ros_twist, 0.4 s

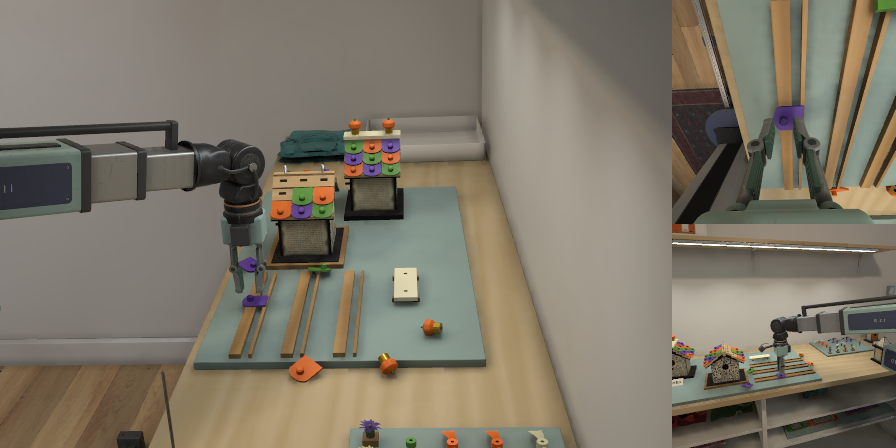R 457 -437 62, 0 0 -100, -1 -100 0, 24. Base. Camera -976 -720 730, 93 8 -36, 6 -100 -5

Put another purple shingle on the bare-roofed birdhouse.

twist: {linear: {x: -0.002, y: 0.000, z: -0.022}, angular: {x: 0.00, y: 0.00, z: 0.00}}
gripper: {position: 0.024}
cmd_vel: {linear: {x: 0.000, y: 0.000}, angular: {z: 0.000}}
